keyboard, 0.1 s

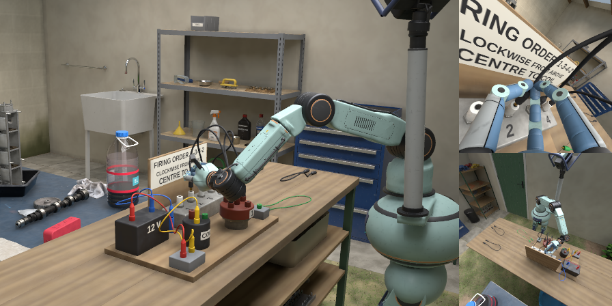R -108 469 1626, -49 11 86, 86 -13 50, 0, tips 0 -14 147, 5 2 149, -4 2 148. Base. Camera 1491, 1 24 97, 100 -3 0

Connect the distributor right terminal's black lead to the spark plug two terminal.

> f2 w1 z60
